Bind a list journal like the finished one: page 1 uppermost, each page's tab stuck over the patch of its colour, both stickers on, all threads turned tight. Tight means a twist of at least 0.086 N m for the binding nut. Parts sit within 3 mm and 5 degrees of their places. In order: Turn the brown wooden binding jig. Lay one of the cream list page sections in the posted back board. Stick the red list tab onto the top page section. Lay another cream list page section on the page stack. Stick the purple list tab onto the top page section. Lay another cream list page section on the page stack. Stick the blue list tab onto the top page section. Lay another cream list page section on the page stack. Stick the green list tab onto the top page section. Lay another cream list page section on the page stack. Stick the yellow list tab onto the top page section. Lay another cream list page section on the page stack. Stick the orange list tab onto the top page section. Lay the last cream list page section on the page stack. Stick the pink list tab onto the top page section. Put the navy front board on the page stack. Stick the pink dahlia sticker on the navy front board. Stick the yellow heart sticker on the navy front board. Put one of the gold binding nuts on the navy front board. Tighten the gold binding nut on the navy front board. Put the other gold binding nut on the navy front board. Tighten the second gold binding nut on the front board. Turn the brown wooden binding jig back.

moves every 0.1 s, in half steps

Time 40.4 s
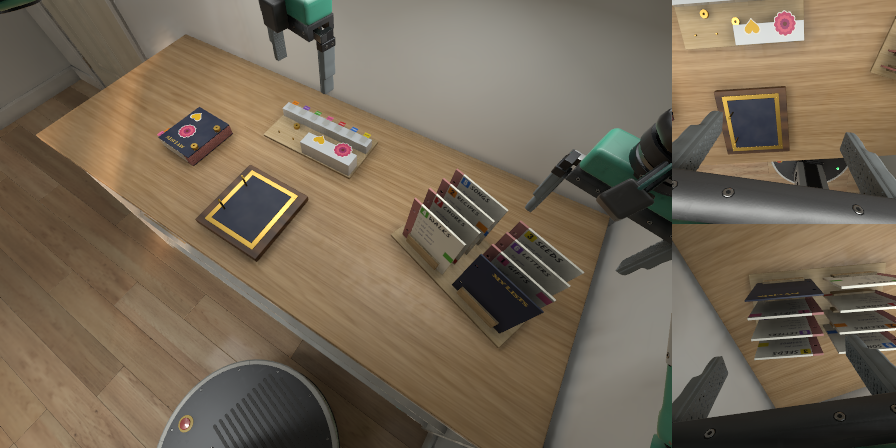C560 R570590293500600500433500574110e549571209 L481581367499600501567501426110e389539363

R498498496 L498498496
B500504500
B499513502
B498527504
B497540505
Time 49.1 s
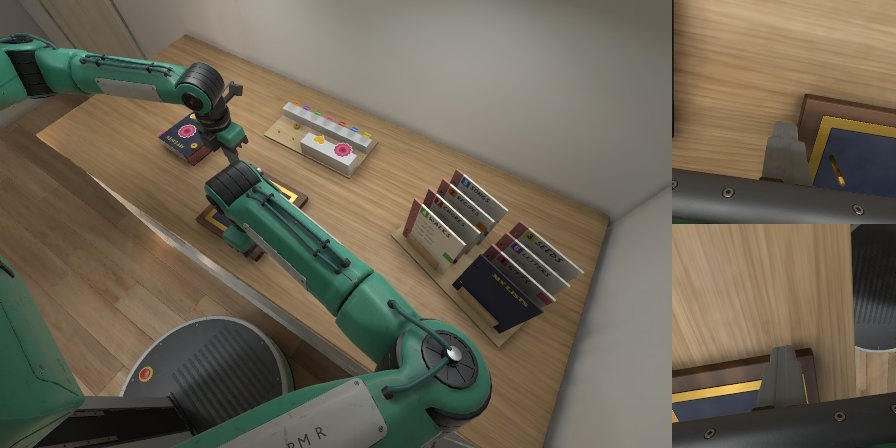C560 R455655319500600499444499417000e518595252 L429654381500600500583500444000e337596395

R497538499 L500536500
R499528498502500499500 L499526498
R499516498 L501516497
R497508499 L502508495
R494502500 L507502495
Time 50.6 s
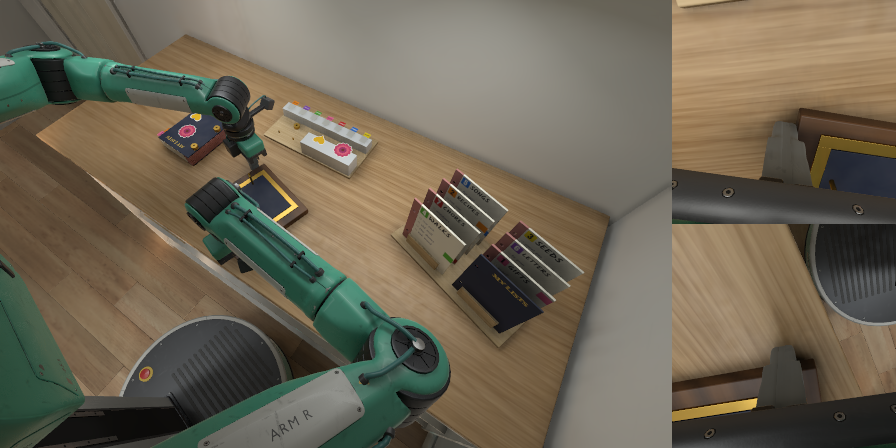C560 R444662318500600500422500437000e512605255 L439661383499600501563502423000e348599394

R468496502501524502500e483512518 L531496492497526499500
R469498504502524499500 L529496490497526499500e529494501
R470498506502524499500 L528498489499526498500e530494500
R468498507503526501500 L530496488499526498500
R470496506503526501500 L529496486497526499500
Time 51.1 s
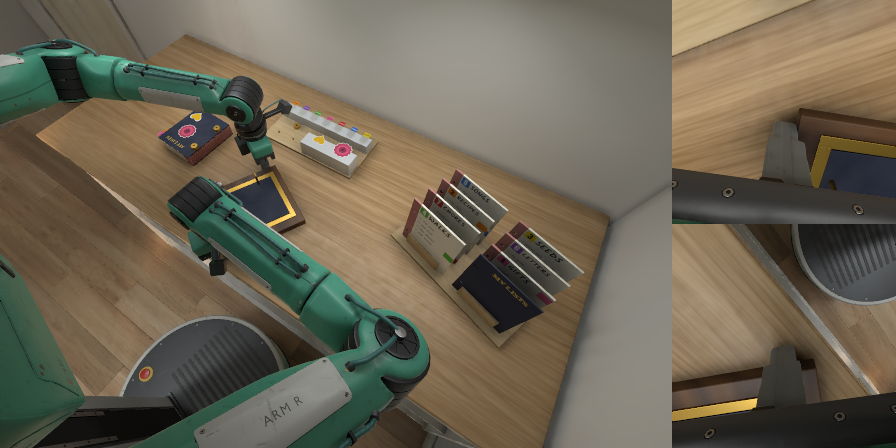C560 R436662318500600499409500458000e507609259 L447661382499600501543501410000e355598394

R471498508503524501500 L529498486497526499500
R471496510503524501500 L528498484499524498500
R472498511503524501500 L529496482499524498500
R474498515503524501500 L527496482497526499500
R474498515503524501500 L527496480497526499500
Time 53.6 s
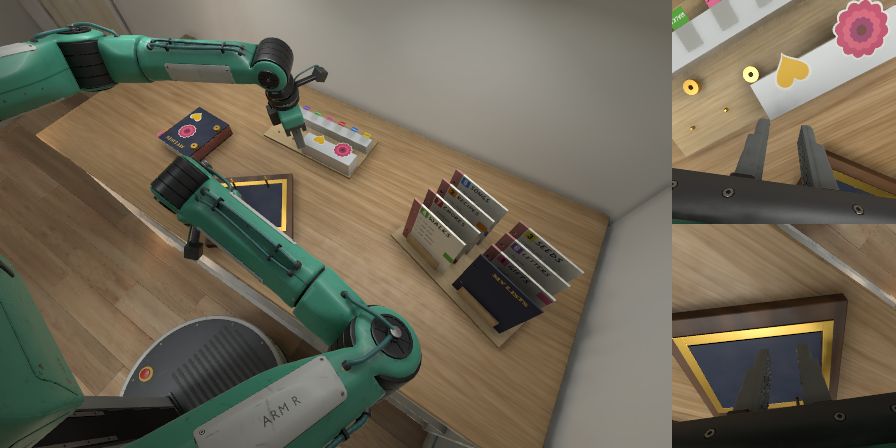C560 R436649335497596529401501485024e505610260 L472645393511599509536504407027e372591393

R581472575556474494500e555476434 L587486579517436473500
R585462569557470485500e551476434 L589490576517436473500
R586454562556470479500e546472433 L587492570515440474500
R587446553556470473500e544470432 L575500562514448477500
R585438545555468466500 L557508548512460482500
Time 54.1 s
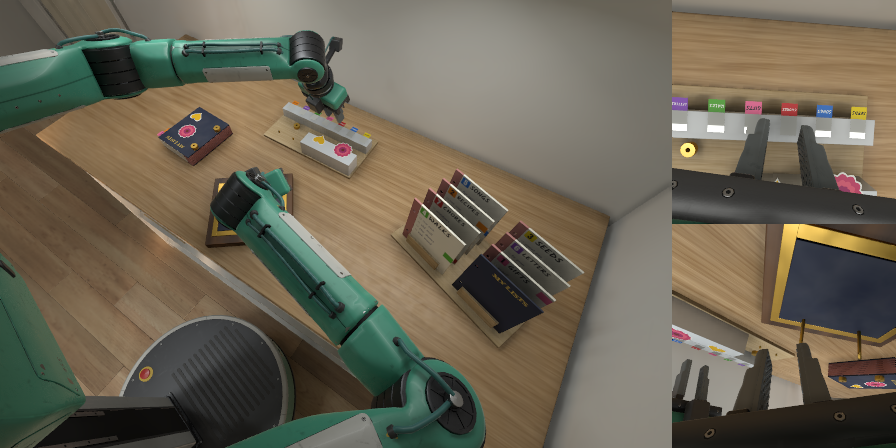C560 R459638352498571570411531466024e518602243 L495644412522593530579501438027e387591387

R584430535554466458500 L533514528508476488500
R580424527554466452500 L516514513504488494500
R573422515552464446500
R570420508549464441500 L499500498502500499500
R560424499546466438500 L497498499
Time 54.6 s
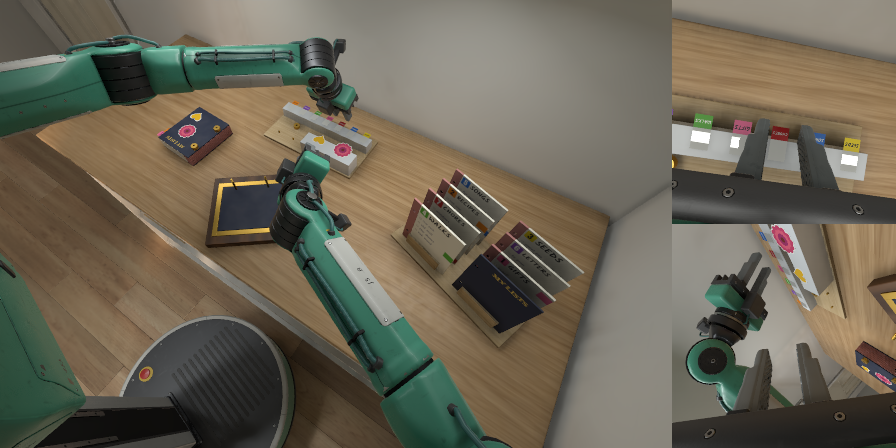C560 R480618357496533594452582469024e526594225 L498646414523591535583500445027e392592383

R553428491542464435500
R545436484539464432500
R538444478535466432500
R534458473531464429500
R534468471528464426500
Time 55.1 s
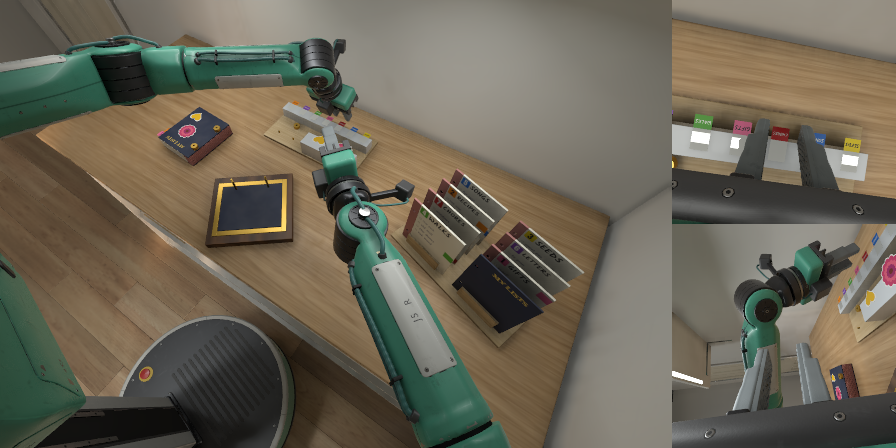C560 R492603351476511597520598494024e529586210 L498647415523591535583500445027e392592383

R532482467524462427500
R536492466520462427500
R541506464515462425500
R549516462510460425500
R558524461503460429500
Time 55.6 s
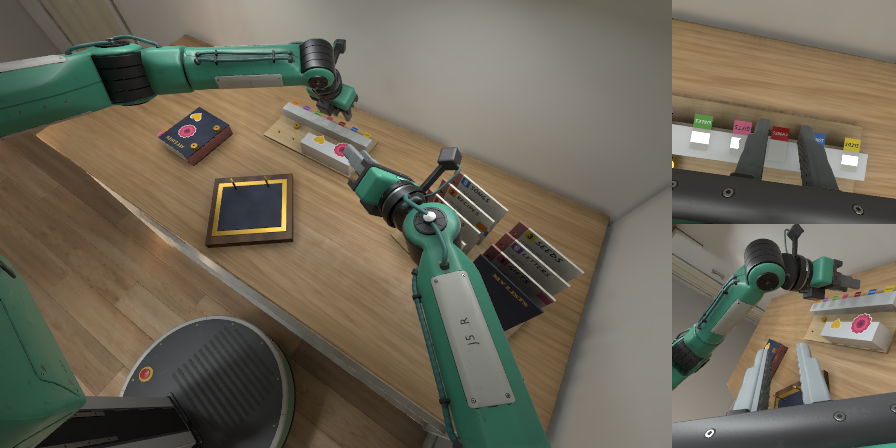C560 R503604342454523586575562524024e530581202 L498647414523591535583500445027e392592383

R572530460499460429500 L497498499
R583534460494462433500
R591532458488466438500
R597526456483470442500
R598520455479474448500
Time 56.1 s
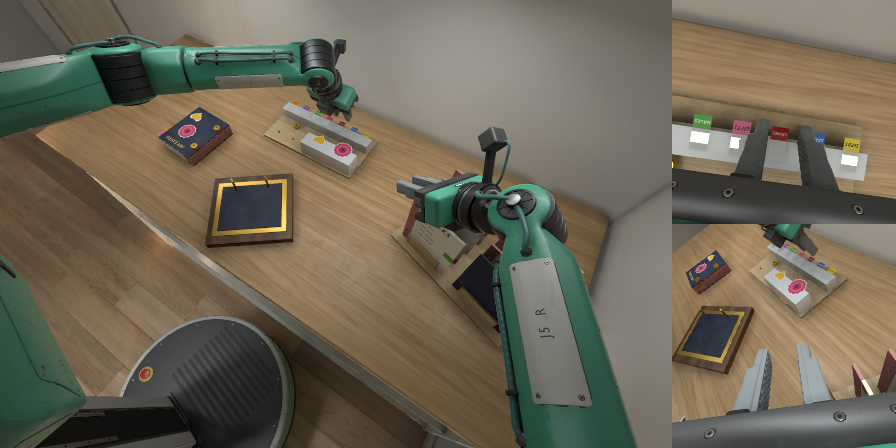C560 R528613330453559566587517547024e532572203 L498647414523591535583500445027e392592383

R599512453477476455500
R596502454478480462500
R589496455477484466500
R578494457477488470500
R558492468483492479500
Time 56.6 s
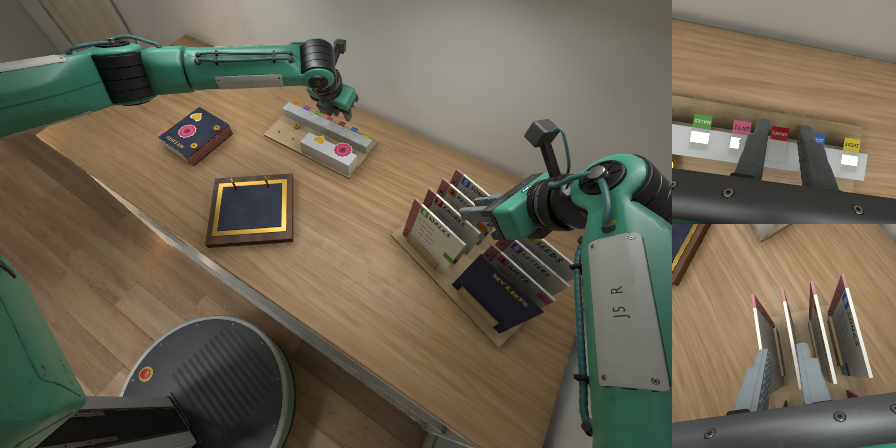C560 R552613317466583544581501558024e533563207 L498647414523591535583500445027e392592383

R533494480490496487500
R514496492495498493500
hold
hold
hold
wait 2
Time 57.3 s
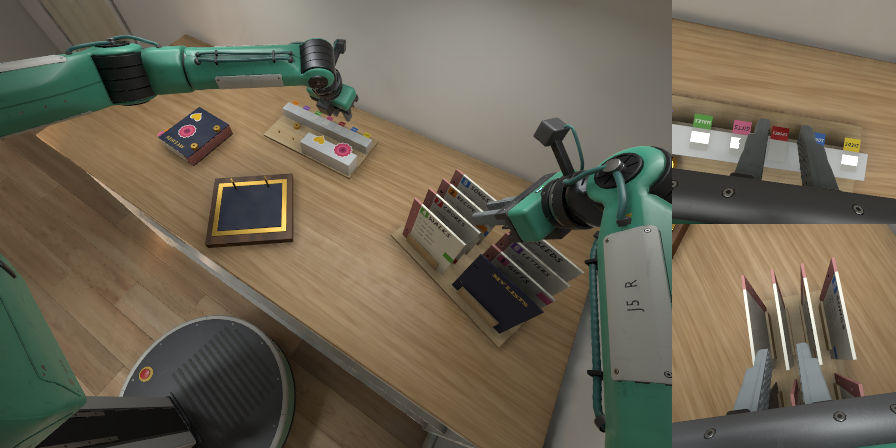C560 R555613316469586541580500560024e533561208 L498647414523591535583500445027e392592383

R494496500 L496498500
hold
R494496502 L494498502
hold
hold
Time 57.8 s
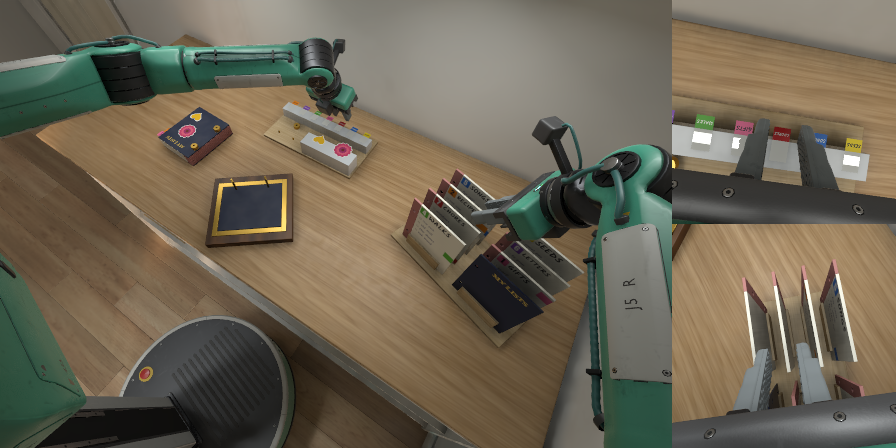C560 R555613316469586541580500560024e533561208 L498647415523591535583500445027e392592384

R497498499
R497502497
R497514497e500500504
R495530498 Le507498497
R497546499
R497552497 L497496499
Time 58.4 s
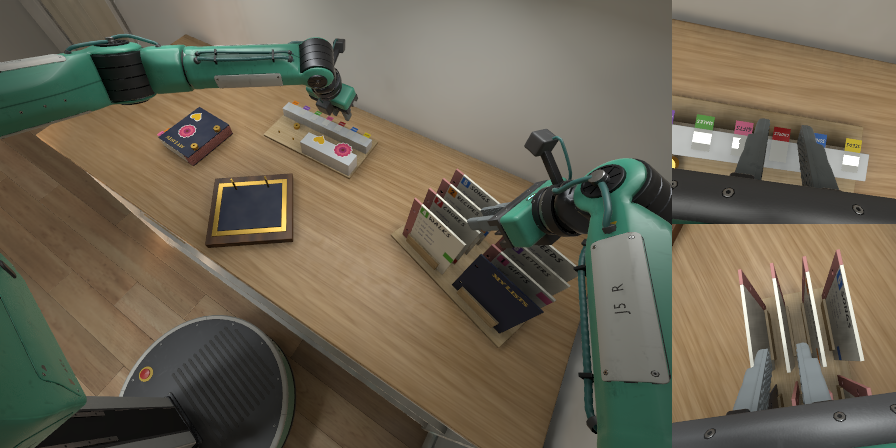C560 R555619316469586541580500560024e533562208 L498646415523591535583500445027e392592384

R497550497
R497536499
R497524499
R497512499
R496504500
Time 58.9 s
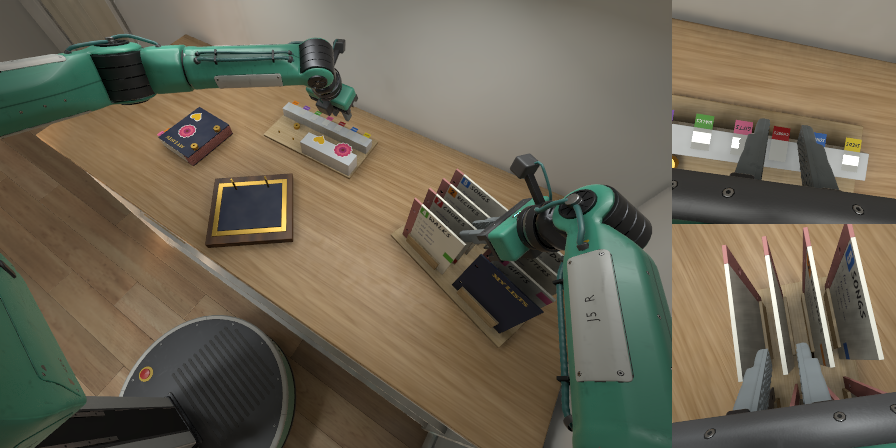C560 R555628316469586541580500560024e533566209 L498647415523591535583500445027e392592384

hold
hold
R497498499500500500476
hold
hold
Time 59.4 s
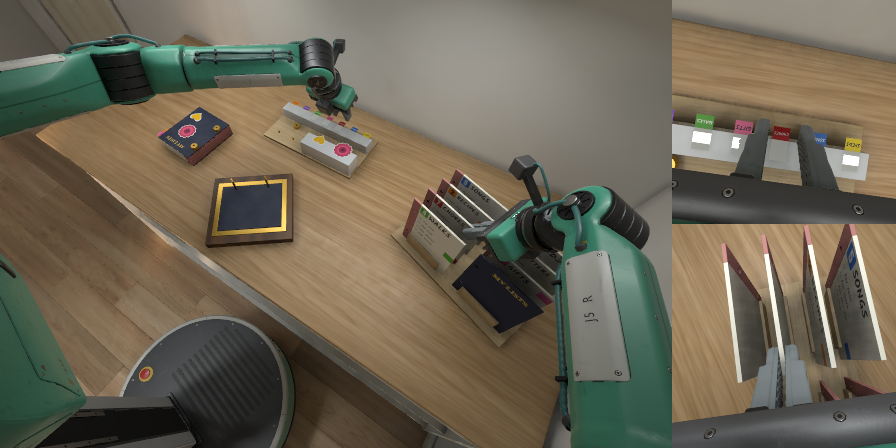C560 R555629316469586541580500560003e533567209 L498647415523591535583500445027e392592384

hold
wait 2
R498488501
R498474501
R496452500
R496432500
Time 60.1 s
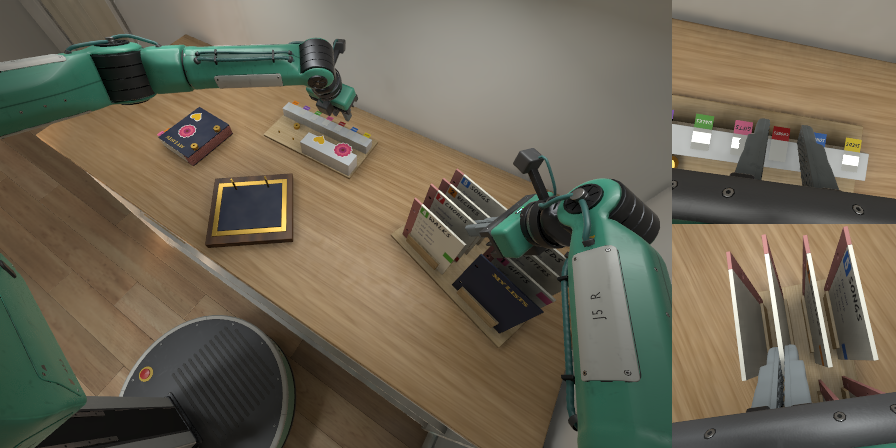C560 R555624316469586541580500560003e533565208 L498647415523591535583500445027e392592384

R498408501
R496394502502498499500
R489390505
R481390506
R463402509499502503500e499462509
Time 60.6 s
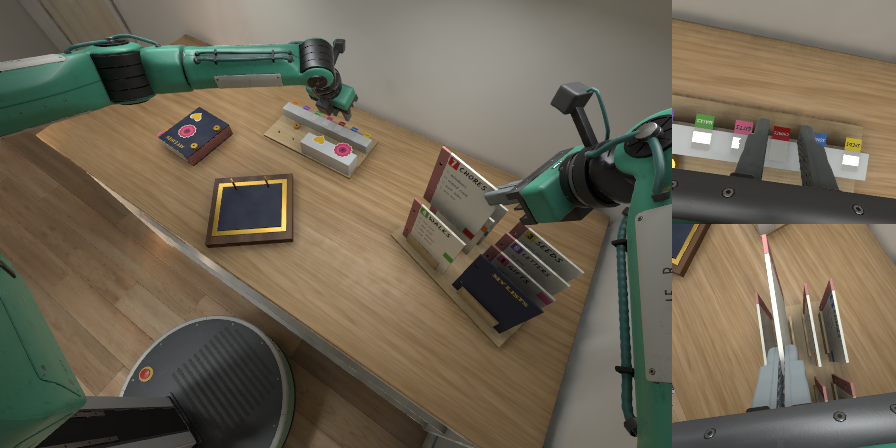C560 R553598316469586542580500560003e533556207 L498647415523591535583500445027e392592384

R446418511499504507500e499466509
R427452517496508517500e500480515
R415488520492514529500e501504517
R407524521491520541500e502528510
R403544521489526548500e502534510
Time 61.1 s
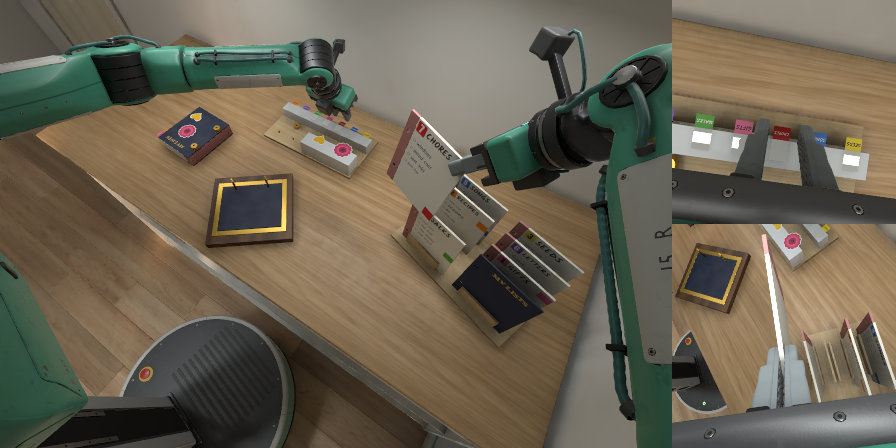C560 R534590321457580541584519551003e533553208 L498647415523591535583500445027e392592384

R396556521489528552500 Le507498497
R397558523487528553500
R400554524487528553500
R397558523485526552500
R397554523482522551500
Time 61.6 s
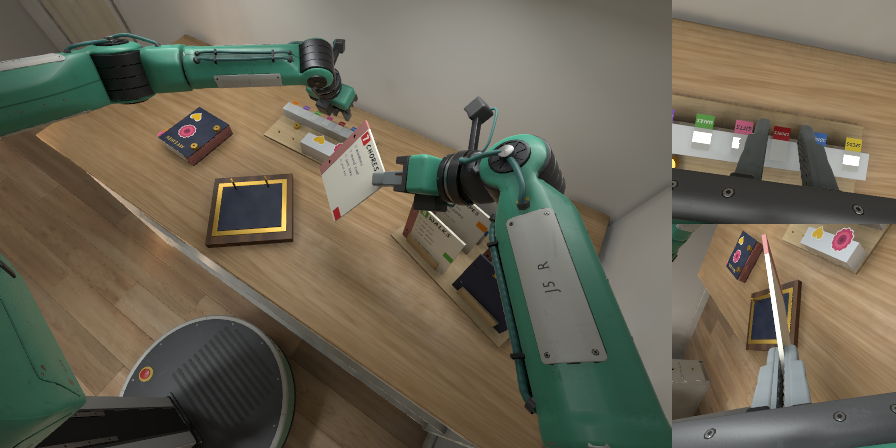C560 R511603327436561546576559528003e533564209 L498647415523591535583500445027e392592384

R397552523481516549500
R399550522480510545500
R398550520477508544500
R396548521477506544500
R394548522478506546500
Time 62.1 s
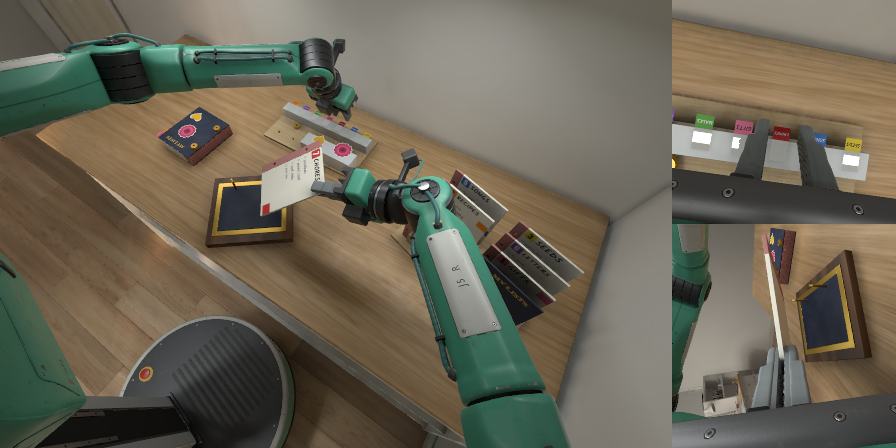C560 R481619334418535545541591504003e531580218 L498647415523591535583500445027e392592384

R399548522478508546500
R403550521477508544500
R416550517480506536500
R434548514485504528500e472558531
R460542508492502518500
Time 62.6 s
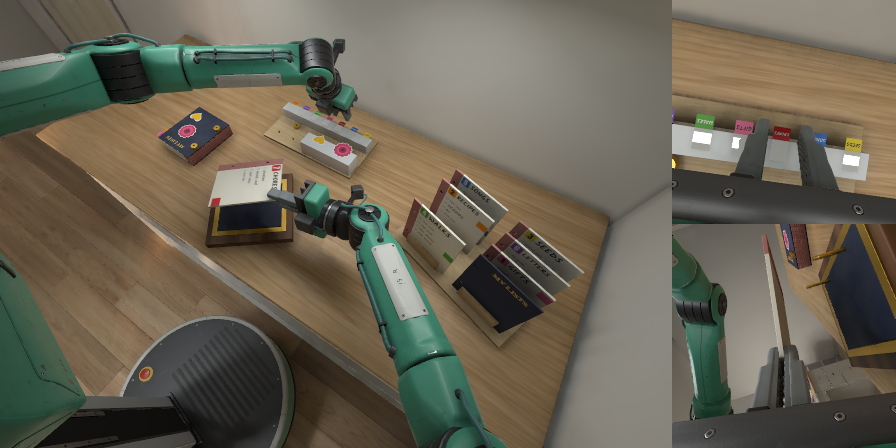C560 R458633340412512546505599485003e524599227 L498647415523591535583500445027e392592384

R482534503497502508500
R494520500
R497508499500500500500
R497502499
hold
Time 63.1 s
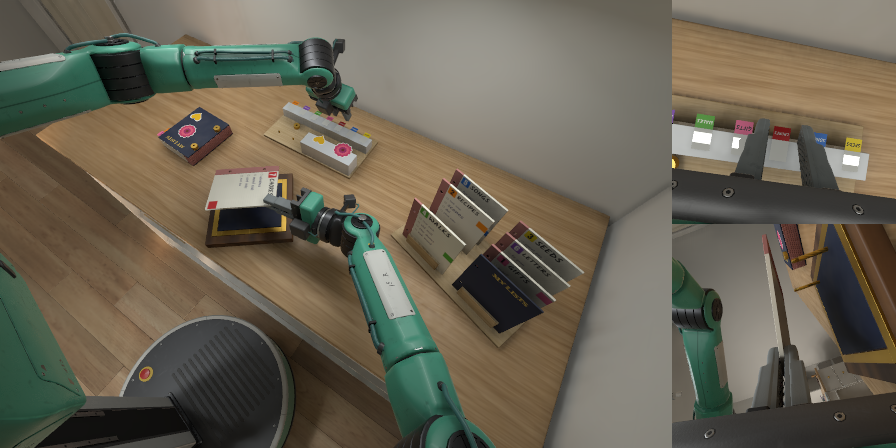C560 R456638341412509546501599483003e521603229 L498647415523591535583500445027e392592384

hold
R499498498
hold
hold
R499498498
R501498497
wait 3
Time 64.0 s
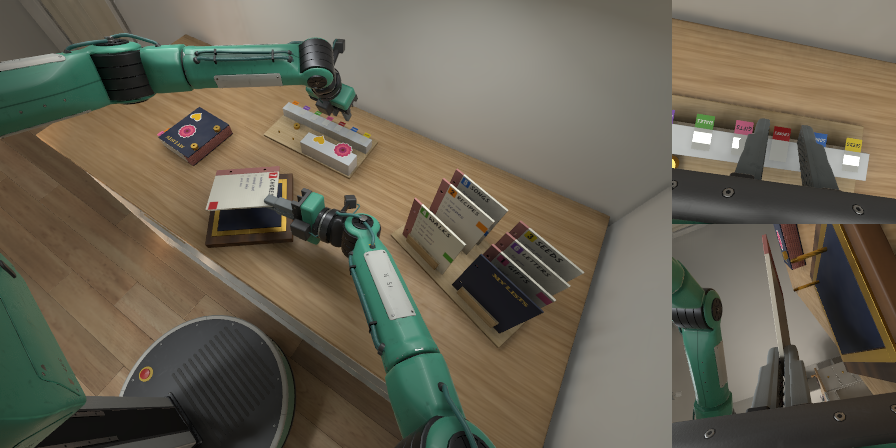C560 R456638341412509546501599483003e522603228 L498647415523591535583500445027e392592384

R497504497
R494510496501500502500
R492516497
R492518497499498503500 L497500499
R494516496 L497506499
